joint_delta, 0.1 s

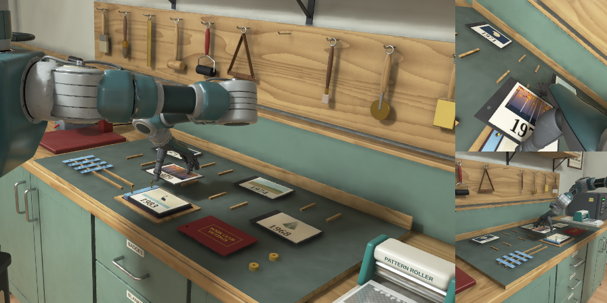R joints 82 59 -104 114 37 -75 107, 536 -247 86, 6 5 -100, 80 -60 2, 96, tips 12 -9 123, 24 127 113, 4 117 125, -15 127 113, -28 77 109. Torso joints 711. Base. Camera -817 -535 612, 95 8 -31, 11 -99 6

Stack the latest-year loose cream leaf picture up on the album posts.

R488568485620459470542500t499507502i500500500m500493502r500500500l499501500 B500500500
